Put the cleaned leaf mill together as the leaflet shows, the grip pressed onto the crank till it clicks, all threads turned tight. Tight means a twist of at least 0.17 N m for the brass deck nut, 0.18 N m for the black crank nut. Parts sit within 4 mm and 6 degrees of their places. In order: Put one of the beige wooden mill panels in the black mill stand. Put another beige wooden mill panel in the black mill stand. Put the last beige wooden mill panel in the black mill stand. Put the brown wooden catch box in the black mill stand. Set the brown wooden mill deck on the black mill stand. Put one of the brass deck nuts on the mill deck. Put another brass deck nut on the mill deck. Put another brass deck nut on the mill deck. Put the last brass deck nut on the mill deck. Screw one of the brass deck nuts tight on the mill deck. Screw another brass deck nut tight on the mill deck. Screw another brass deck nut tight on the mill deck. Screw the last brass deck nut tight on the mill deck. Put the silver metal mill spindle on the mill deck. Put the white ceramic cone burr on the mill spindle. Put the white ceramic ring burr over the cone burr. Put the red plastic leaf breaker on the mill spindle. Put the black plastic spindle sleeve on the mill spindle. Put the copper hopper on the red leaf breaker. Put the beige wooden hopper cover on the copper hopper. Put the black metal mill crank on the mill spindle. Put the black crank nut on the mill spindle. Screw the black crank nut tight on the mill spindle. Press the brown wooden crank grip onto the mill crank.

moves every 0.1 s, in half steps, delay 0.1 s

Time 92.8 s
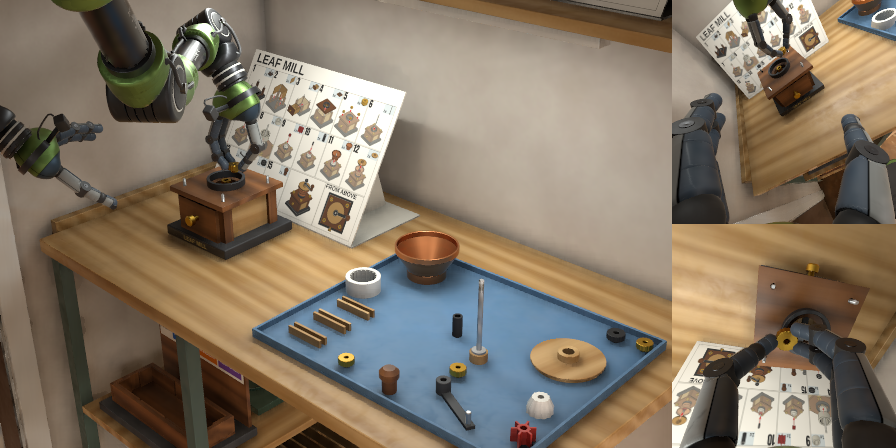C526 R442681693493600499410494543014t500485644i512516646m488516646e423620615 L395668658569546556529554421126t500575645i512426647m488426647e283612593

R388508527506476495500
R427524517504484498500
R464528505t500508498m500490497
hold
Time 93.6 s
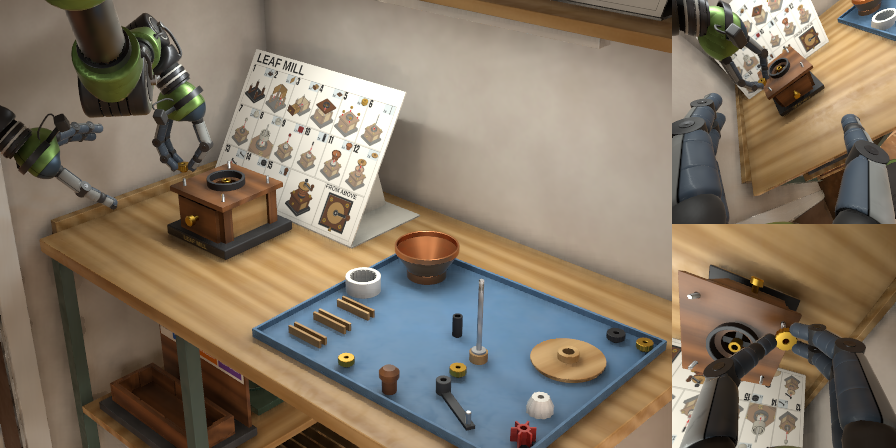C526 R424684698495600501405495530014t500484645i512515646m488515646e416619617 L395668658569546556529554421126t500575645i512426647m488426647e283612593

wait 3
R502498496
hold
R502498496
hold
Rt500509496i500494498m500492496
hold
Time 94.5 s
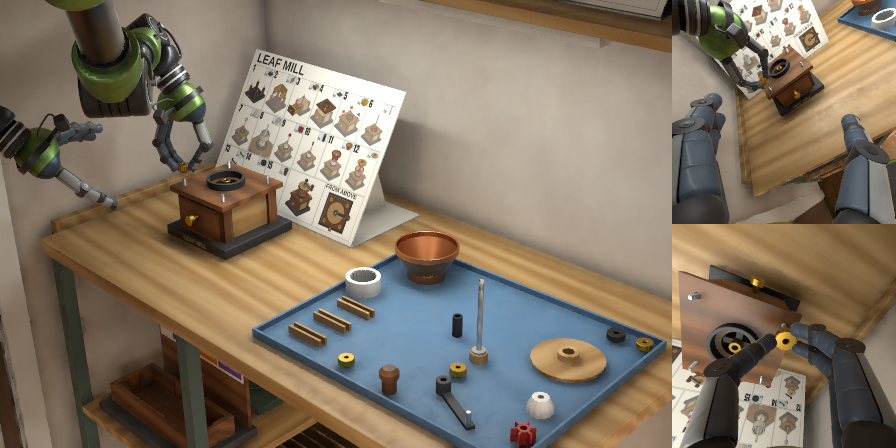C526 R424684698495600501405495530014t500484645i512515646m488515646e416619617 L395668658569546556529554421126t500575645i512426647m488426647e283612593

hold
R499508494504500498500
R499514492
R497518490504500496500
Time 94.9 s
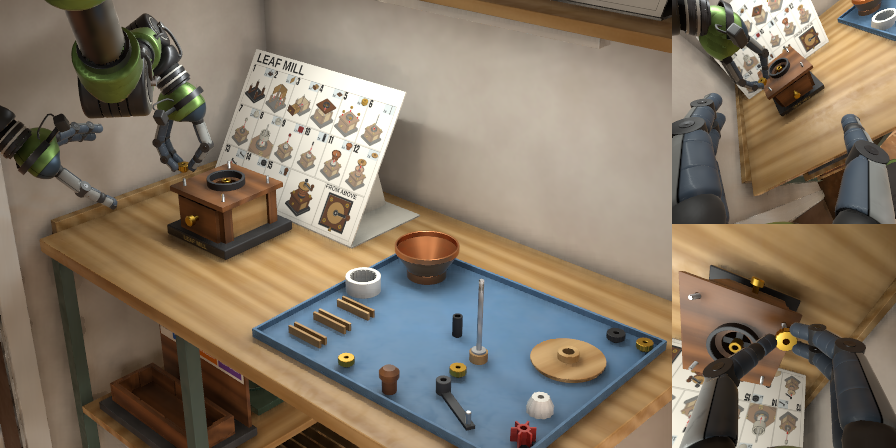C526 R424685698496600502405495530014t500484645i512515646m488516645e416620616 L395669658569546556529554421126t500575645i512426647m488426647e283612593

R497514494
R497514494
R500512496
R500510498
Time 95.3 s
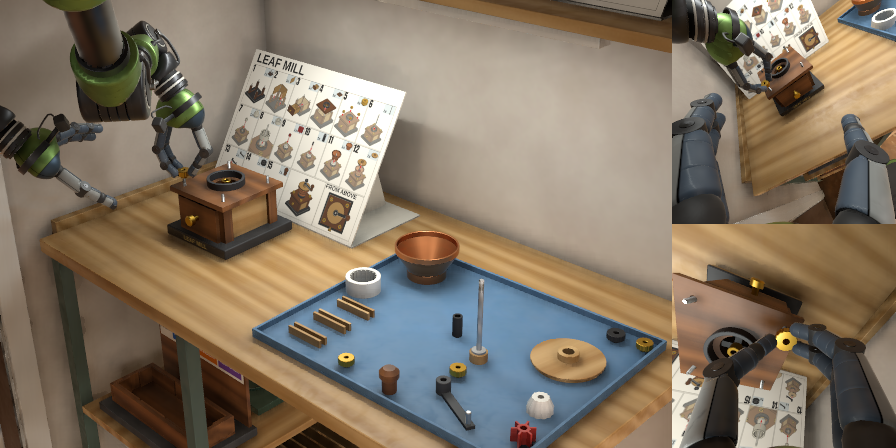C526 R424688697497600503405496530014t500484645i512515646m488516645e415620615 L395668658569546556529554421126t500575645i512426647m488426647e283612593

hold
hold
hold
hold
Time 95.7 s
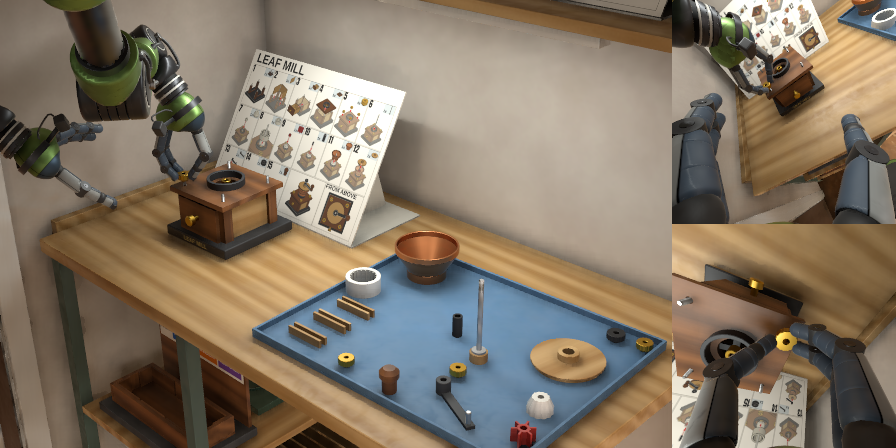C526 R424689697497600503405496530014t500484645i512515646m488516645e415620616 L395668658569546556529554421126t500575645i512426647m488426647e283612593

R500504496
R500508496
R500510496
hold
hold
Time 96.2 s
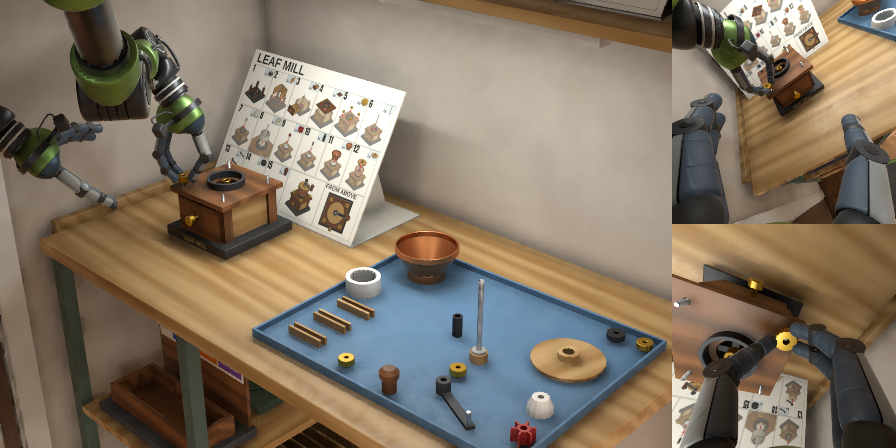C526 R424690697497600503405496530014t500484645i512515646m488516645e415620616 L395668658569546556529554421126t500575645i512426647m488426647e283612593

hold
Rt500507498i500496499m500494499
Rt500502500i500498500m500498500
Rt500499500i500501500m500501500
Rt500498500i500502500m500502500
R502500498t500497500i500504500m500503500
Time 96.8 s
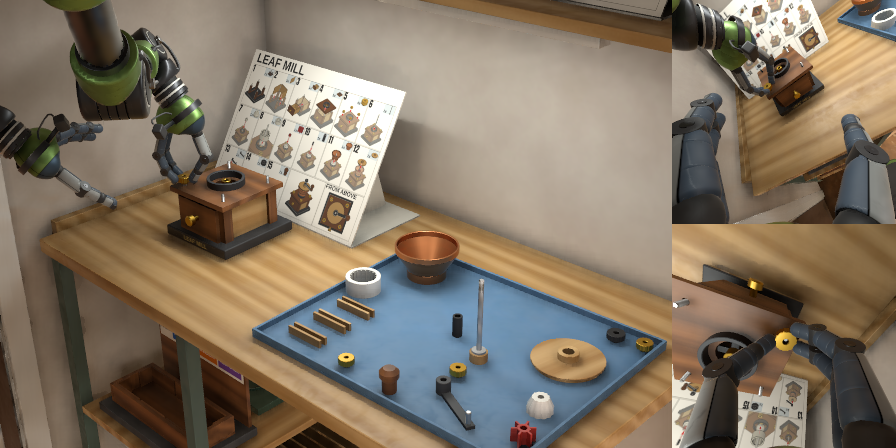C526 R424690697497600503405496530018t500482645i512516646m488517646e415620616 L395669658569546556529554421126t500575645i512426647m488426647e283612593

Rt500496500i500505500m500504500
hold
Rt500497500i500503500
Rt500498500i500502500m500502500
